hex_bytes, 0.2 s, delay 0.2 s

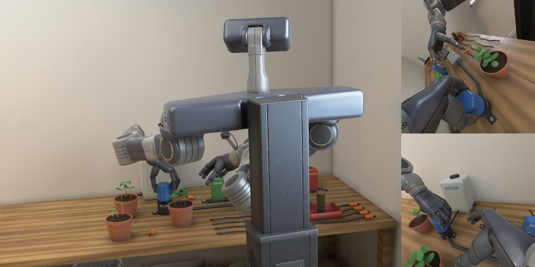R -11 614 2022, -71 69 -12, -18 0 98, 87, tips 15 -4 124, 24 98 125, 6 97 125, -10 40 66, -21 39 60. L -173 659 2048, -6 100 2, -100 -6 7, 47, tips 16 -17 125, 21 -78 126, 4 -79 125, -13 -71 121, -28 -73 109. Base. Camera 754, -1 21 98, 100 5 0

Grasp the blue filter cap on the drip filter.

8037FE8028008008001858008008008008008008008008008008008008008008008027FA801807805808AA7800800800800800800800800800800800800800800800800800800
